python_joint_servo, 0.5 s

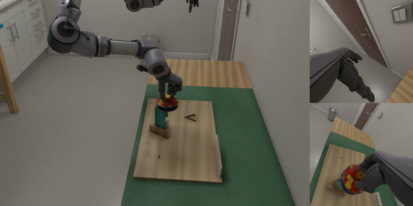R joints -27 51 112 70 -48 -44, 326 -393 200, 0 -1 -100, 65 76 -1, 30, tips 15 24 124, 23 70 125, 5 70 125, -11 40 66, -27 38 59. L joints 26 8 83 -25 -85 57, 584 421 336, 7 2 -100, -48 -87 -5, 96, tips 15 12 123, 26 -105 124, 5 -106 125, -16 -106 122, -40 -102 103. Torso joints 711. Base. Camera 177 -1472 862, 8 84 -54, 100 -9 0
right.servo_j([-0.476, 0.897, 1.957, 1.221, -0.840, -0.764])
right.gripper.move(0.030)
right.move_thumb(0.015, 0.024, 0.124)
right.move_index(0.023, 0.070, 0.125)
right.move_middle(0.005, 0.070, 0.125)
right.move_ring(-0.011, 0.040, 0.066)
right.move_little(-0.027, 0.038, 0.059)
left.servo_j([0.456, 0.143, 1.444, -0.431, -1.482, 0.991])
left.gripper.move(0.096)
left.move_thumb(0.015, 0.012, 0.123)
left.move_index(0.026, -0.105, 0.124)
left.move_middle(0.005, -0.106, 0.125)
left.move_ring(-0.016, -0.106, 0.122)
left.move_little(-0.040, -0.102, 0.103)
torso.move(0.711)
base.move(0.000, 0.000, 0.000)

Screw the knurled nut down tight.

right.servo_j([-0.038, 0.673, 1.679, 1.307, -1.768, -1.756])
right.move_index(0.022, 0.069, 0.125)
left.servo_j([0.455, 0.143, 1.445, -0.430, -1.482, 0.991])
